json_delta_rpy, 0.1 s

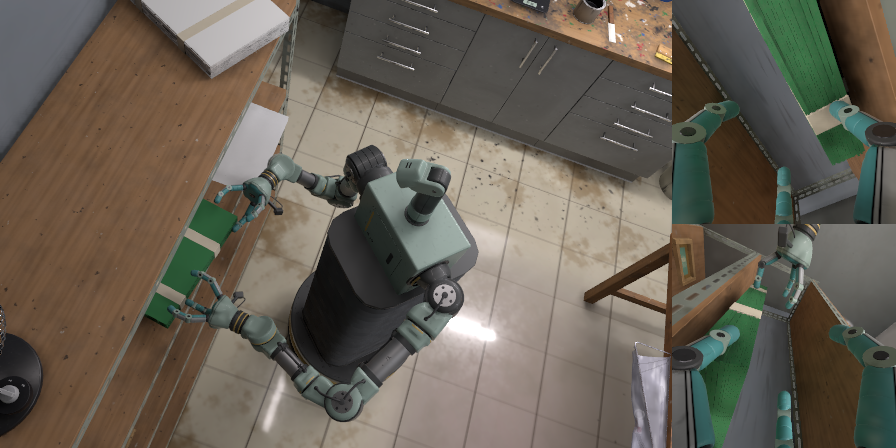R 419 -284 902, 86 49 13, -4 -20 98, 112, tips 0 -63 147, 55 32 146, -56 32 147. L 631 -112 899, 61 -79 -6, -5 4 -100, 112, tips 0 64 147, 55 -32 147, -56 -32 147. Camera 685 404 2428, -31 -32 -89, -88 45 15

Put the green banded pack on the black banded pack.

{"right": {"position": {"x": 8.6, "y": -7.5, "z": 0.3}, "rotation": {"roll": -0.3, "pitch": 0.4, "yaw": -1.0}, "grip": 0.78}, "left": {"position": {"x": 7.8, "y": -8.2, "z": 0.4}, "rotation": {"roll": -0.3, "pitch": -0.5, "yaw": 0.2}, "grip": 0.78}}
